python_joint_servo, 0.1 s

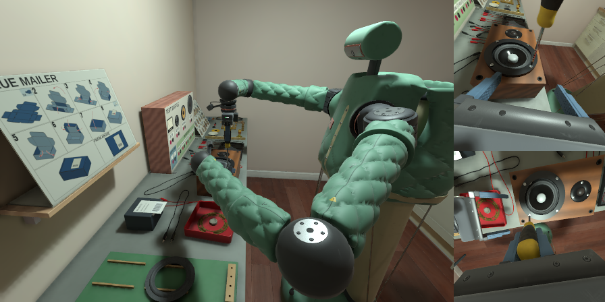R joints 94 29 -84 117 -84 95 -96, 621 24 1109, 0 0 -100, 7 -100 0, 29. L joints 74 58 -87 116 -51 48 -67, 640 103 984, -18 -83 -53, -98 22 0, 110. Torso joints 690. Base. Camera 495 952 1443, 13 -91 -40, -99 -14 1
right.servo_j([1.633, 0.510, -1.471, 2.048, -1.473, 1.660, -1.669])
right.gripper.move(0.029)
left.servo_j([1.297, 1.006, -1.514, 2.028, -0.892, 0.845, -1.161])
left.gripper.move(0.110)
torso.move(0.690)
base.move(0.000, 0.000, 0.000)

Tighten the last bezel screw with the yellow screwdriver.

right.servo_j([1.614, 0.507, -1.450, 2.048, -1.482, 1.678, -2.120])
right.gripper.move(0.019)
